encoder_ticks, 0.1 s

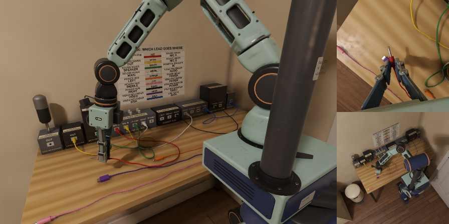R joints -21 36 38 113 -39 33 29, 327 392 85, 8 15 -99, 83 -56 -1, 14. Torso joints 315. Base. Camera -237 444 437, 82 -43 -36, -47 -88 -2
1805,2461,2481,3339,1600,2419,2378,14,315,0,0,2048

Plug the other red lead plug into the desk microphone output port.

1760,2491,2450,3268,1594,2454,2477,0,317,0,0,2048
